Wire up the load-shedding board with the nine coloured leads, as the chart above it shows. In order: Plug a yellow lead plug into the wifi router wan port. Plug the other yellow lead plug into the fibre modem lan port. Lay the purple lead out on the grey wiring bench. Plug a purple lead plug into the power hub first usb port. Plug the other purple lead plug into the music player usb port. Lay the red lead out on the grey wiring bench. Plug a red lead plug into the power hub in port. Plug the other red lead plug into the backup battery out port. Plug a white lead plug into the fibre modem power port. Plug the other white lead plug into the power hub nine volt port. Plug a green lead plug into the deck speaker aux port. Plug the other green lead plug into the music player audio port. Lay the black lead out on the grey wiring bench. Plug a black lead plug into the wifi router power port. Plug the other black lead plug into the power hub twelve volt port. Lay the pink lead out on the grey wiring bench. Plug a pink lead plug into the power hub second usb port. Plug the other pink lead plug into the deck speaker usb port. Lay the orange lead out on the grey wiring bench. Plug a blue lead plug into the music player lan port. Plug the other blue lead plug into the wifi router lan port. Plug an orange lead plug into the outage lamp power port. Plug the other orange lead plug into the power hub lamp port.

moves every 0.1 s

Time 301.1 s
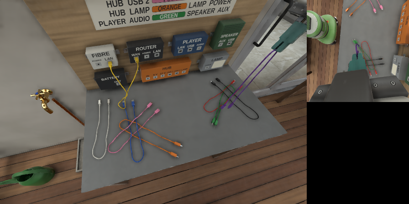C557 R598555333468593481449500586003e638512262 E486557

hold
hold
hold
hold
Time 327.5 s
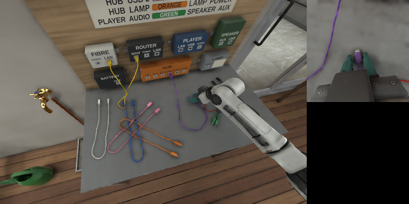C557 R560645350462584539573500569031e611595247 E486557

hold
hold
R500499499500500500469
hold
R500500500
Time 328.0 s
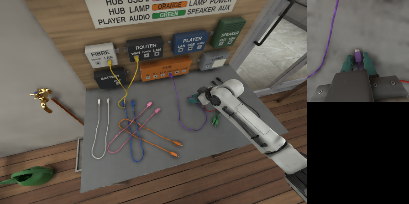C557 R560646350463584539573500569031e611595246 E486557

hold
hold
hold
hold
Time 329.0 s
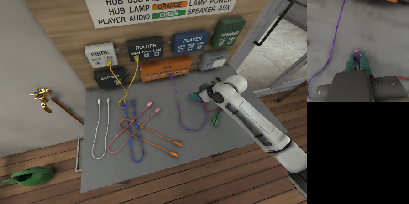C557 R560640350463584540573500568016e612594247 E486557

R501450502500508500500e509490506
R501447502500511500500e507490508
R502447503500513500500e505490511
R502447505500514500500e504488515
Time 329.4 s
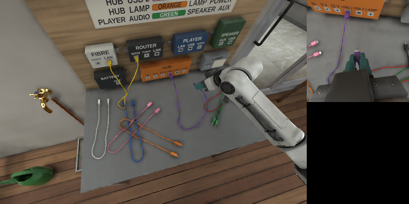C557 R561618351469584545582500557016e615590250 E486557

R502449509500515500500e503485521
R500454519501515500500e500481530
R496462530501515500500e495478538
R492472541500514500500
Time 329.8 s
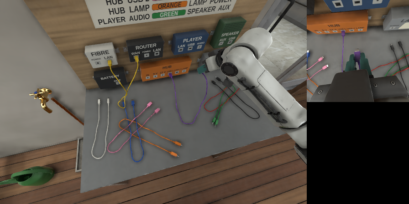C557 R560597361481584551594500535016e615582262 E486557

R490480547500512500500
R489488547501508500500
R490493544501505500500e481480532
R492497536501503500500e485482525
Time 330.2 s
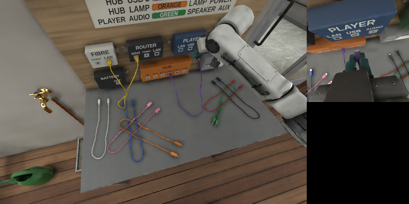C557 R556593380487584553597500524016e607573279 E486557

R494499528
R497500515
R499500505
hold
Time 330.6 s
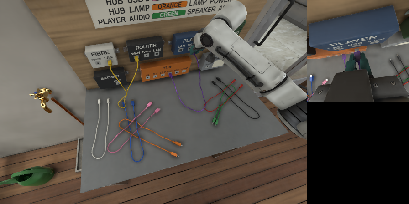C557 R554592385487584553597500524016e604569284 E486557

hold
hold
R500500502
R499500505499500500500
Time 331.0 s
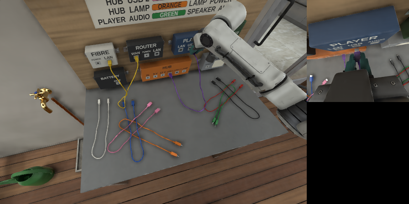C557 R554593386487584553597500524016e604569284 E486557

R498500507
R498500506
R499500506
R498500507
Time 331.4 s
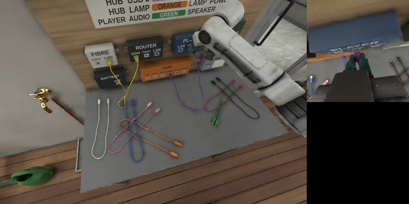C557 R554593388487584552597500524016e602568286 E486557

R498500508
R498500509
R498500510
R498500509
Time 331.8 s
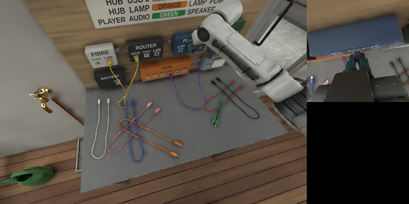C557 R553593390487585551597500524016e601566288 E486557

hold
hold
R499500504
R500500499
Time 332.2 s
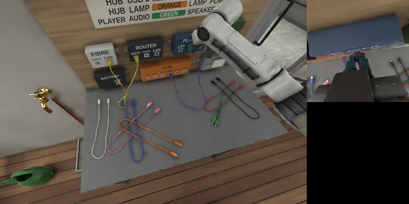C557 R553593390487585551597500524016e600566288 E486557

R500500498
R500500499
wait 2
R500500499500500500515
hold
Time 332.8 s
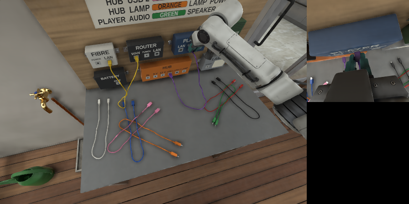C557 R553593390487584553597500524016e601567287 E486557

hold
hold
hold
hold
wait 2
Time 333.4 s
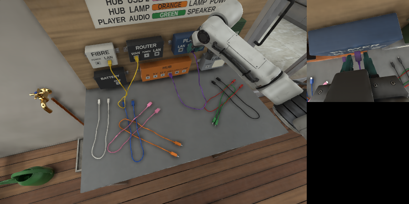C557 R553593389487584553597500524031e601568287 E486557

R503488490500500500488
R505477479500499500500e516496492
R509474466499498500500e523497486
R511480457497496499500
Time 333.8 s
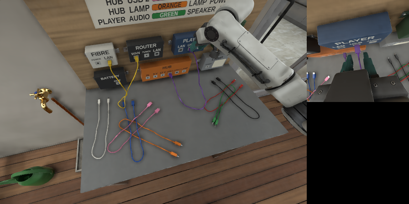C557 R555586382487584552597500525026e607567283 E486557

R513492450494491498500
R515503450492486497500
R517514455491484497500e523505475
R517521460491484496500e520504476
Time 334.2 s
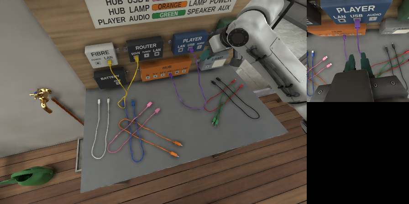C557 R561586362482589542591499541019e616570273 E486557

R517526466491484496500e516504479
R516529470491483495500
R517530473491483494500
R516530475492483494500
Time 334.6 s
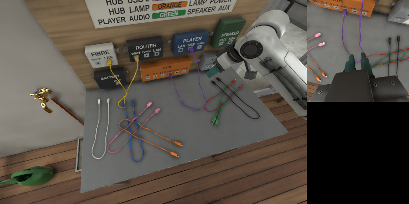C557 R568598349481595526579499561019e622572265 E486557

R516531476492484494500
R516533477493484493500
R516536477493484493500
R516539478494484492500e506503488
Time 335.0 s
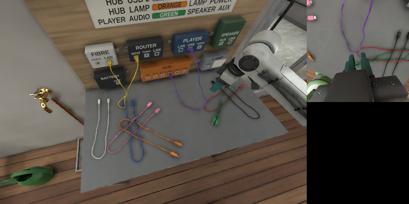C557 R575612339485598512562500578019e624574259 E486557

R514541481495485492500e504503489
R512541484496487493500e501505491
R507537489497491496500
R504528494498495498500
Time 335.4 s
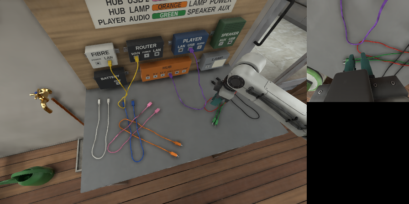C557 R580629332493600504546500589019e625576255 E486557

R501515498
R500505500500500499500
R500500500
hold
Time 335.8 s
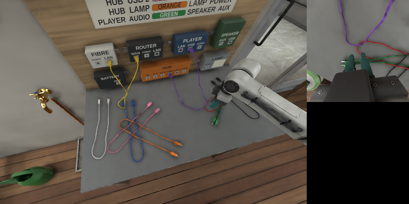C557 R580633332494600503545500589019e624578254 E486557

hold
R500510500
R500520500
R500526500
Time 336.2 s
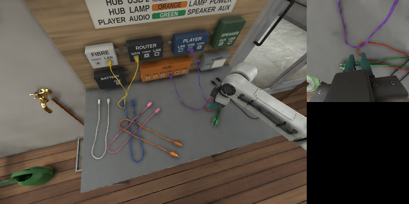C557 R580638332494600503545500589019e623579254 E486557

R500526500
R500524500
R500519500
R500510500
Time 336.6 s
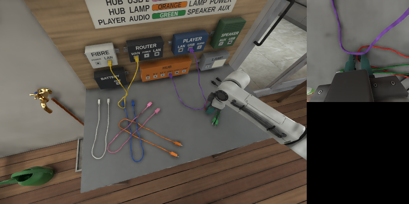C557 R580648332494600503545500589019e621583253 E486557

hold
hold
R500499500500500500481
hold
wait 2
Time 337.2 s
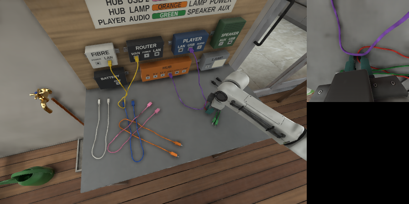C557 R580648332494600503545500589013e620583253 E486557

hold
hold
hold
hold
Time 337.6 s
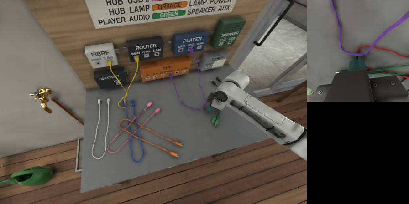C557 R580648332494600503545500589003e620583253 E486557

hold
hold
R501484500
R502467501e511486504
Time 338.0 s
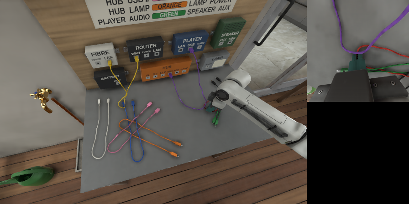C557 R580643332494600503545500589003e621583253 E486557

R506454504e514479508
R508449508e513476510
R512446511e512474512
R516447513500501501500e511473512
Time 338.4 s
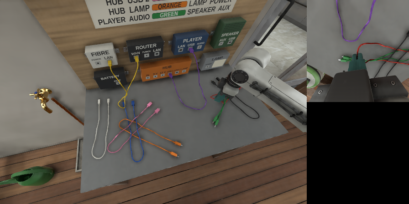C557 R584625335494600503545500589003e626573257 E486557

R519450516501503502500e511474510
R521452519502506504500
R523453520503508505500
R525453521503509506500
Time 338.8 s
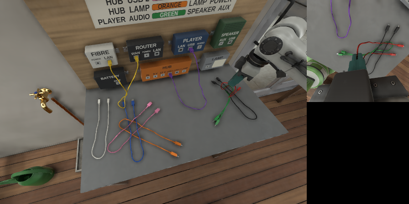C557 R594602343488599507553500585003e631563260 E486557

R526455521504509506500
R527456522504510506500e507476506
R527457523505510506500e506475507
R528457524505510505500
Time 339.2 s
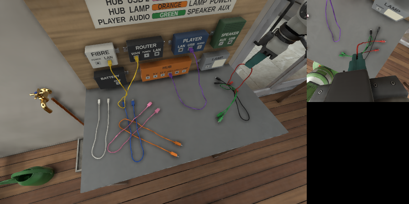C557 R605583353481597515565500576003e633553263 E486557

R527457524505510505500
R526455522505510505500
R522452518505509504500
R516451514505508504500e502473507
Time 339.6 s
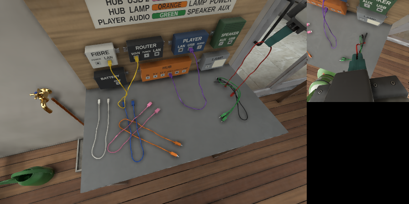C557 R614567360478595524573500568003e634543267 E486557

R510456509504506503500e503474503
R505464504503505502500
R502478501
hold
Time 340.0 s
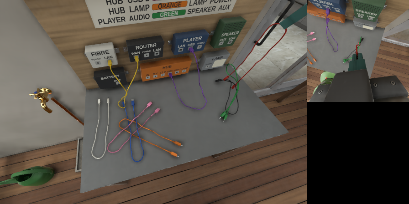C557 R617551363477593529578500562003e635534268 E486557

hold
hold
hold
hold
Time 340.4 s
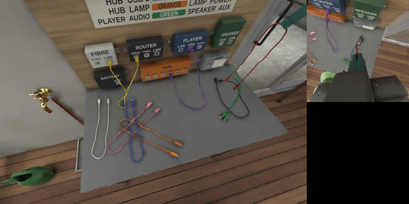C557 R617551363477593529578500562003e634534268 E486557

hold
hold
hold
hold
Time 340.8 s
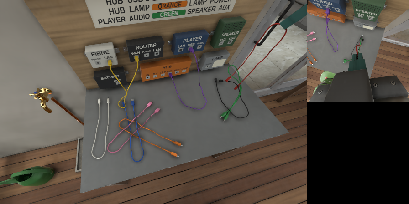C557 R617552363477593529578500562003e634534268 E486557

R500480500
R500471500
R500513500
R500559500e502537489
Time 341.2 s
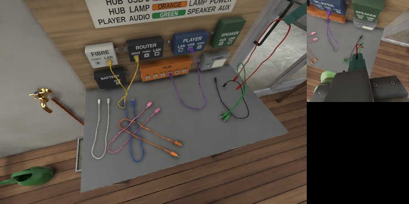C557 R617553363477593529578500562003e634533269 E486557

R500518500e502510495
R499454499e499471507
R500483499e500489502
R500549500e501529492
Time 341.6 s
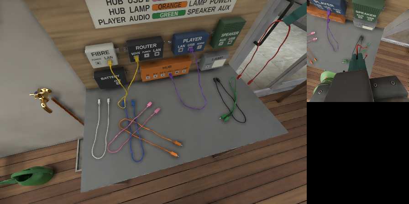C557 R617549363477593529578499562003e634533269 E486557

R500537500
R499482499
R499467499
R500487500
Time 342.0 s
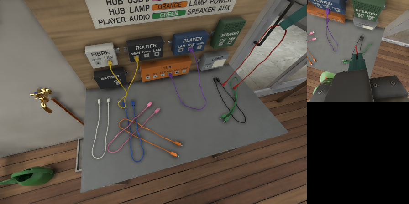C557 R617552363477593529578500562003e634535268 E486557

hold
hold
hold
hold
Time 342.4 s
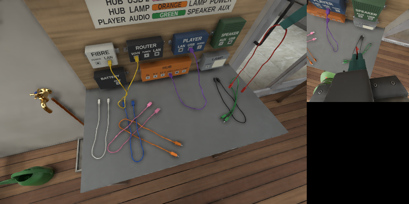C557 R617552363477593529578500562003e634535268 E486557

hold
hold
hold
hold
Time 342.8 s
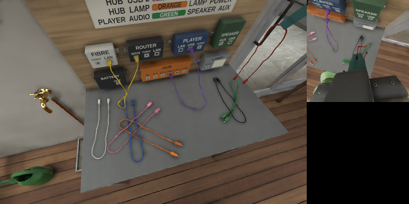C557 R617552363477593529578500562003e634535268 E486557

hold
hold
hold
hold
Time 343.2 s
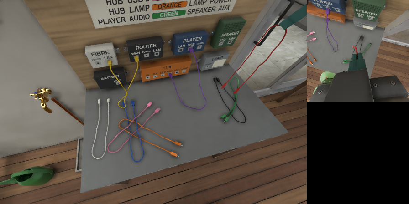C557 R617552363477593529578500562003e634535268 E486557

hold
hold
hold
hold
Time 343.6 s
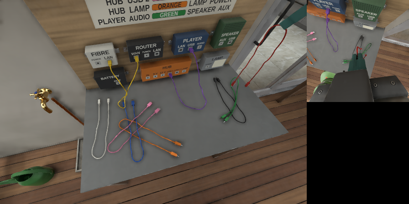C557 R617552363477593529578500562003e634535268 E486557

hold
hold
hold
hold
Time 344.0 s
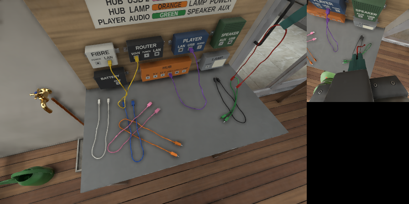C557 R617552363477593529578500562003e634535268 E486557

hold
hold
hold
hold
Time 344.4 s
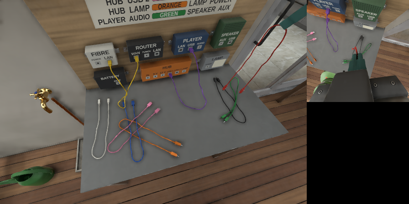C557 R617552363477593529578500562003e634535268 E486557

hold
hold
hold
hold
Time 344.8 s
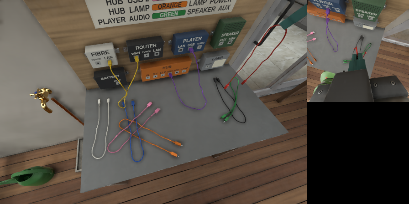C557 R617552363477593529578500562003e634535268 E486557

hold
hold
hold
hold
